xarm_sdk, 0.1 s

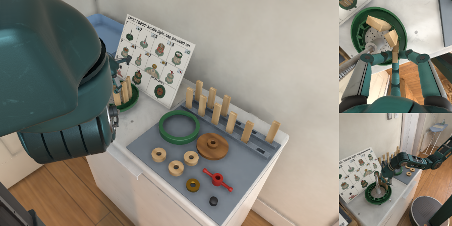R 279 526 138, 12 6 -99, -63 -77 -12, 15, tips 0 -17 152, 14 8 151, -12 7 151. Base. Camera 79 -269 789, 36 61 -71, 87 -50 1
arm.set_servo_cartesian([279.3, 526.1, 137.8, -173.2, -3.0, -39.4])
arm.set_gripper_position(86)
arm.move_thumb(0.0, -16.5, 151.7)
arm.move_index(14.2, 8.2, 151.2)
arm.move_middle(-12.4, 7.2, 150.6)
base.move(0.0, 0.0, 0.0)

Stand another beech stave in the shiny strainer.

arm.set_servo_cartesian([280.2, 525.8, 160.7, -173.1, -3.0, -39.4])
arm.set_gripper_position(118)
arm.move_thumb(0.0, -19.5, 151.7)
arm.move_index(17.2, 10.2, 151.2)
arm.move_middle(-16.4, 9.2, 150.6)
